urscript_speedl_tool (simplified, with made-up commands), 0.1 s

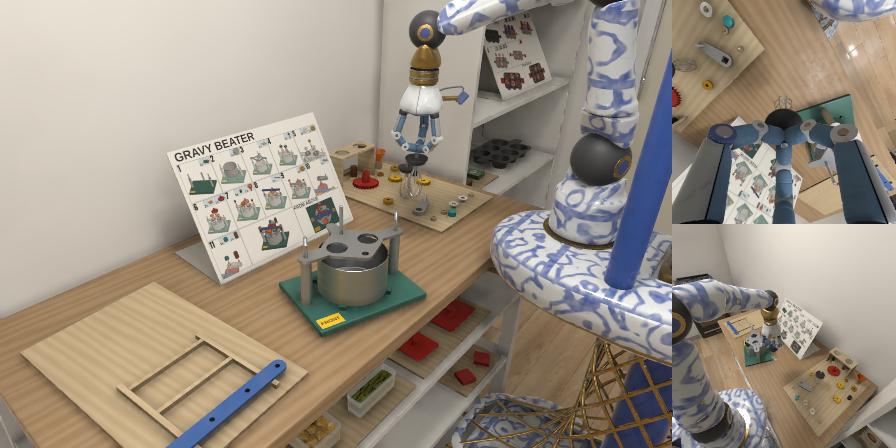R 179 397 1074, -1 100 1, -35 1 -93, 2, tips 0 -8 132, 7 4 132, -8 5 132. Base. Camera 1526, 0 47 88, 100 0 0

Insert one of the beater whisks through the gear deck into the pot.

speedl(in_tool([-0.060, 0.220, -0.078, -0.01, -0.03, -0.76]), a=5)
rq_move(255)
set_thumb([0.000, 0.000, 0.000])
set_index([0.000, 0.000, 0.000])
set_middle([0.000, 0.000, 0.000])
set_base([0.000, 0.000, 0.00])
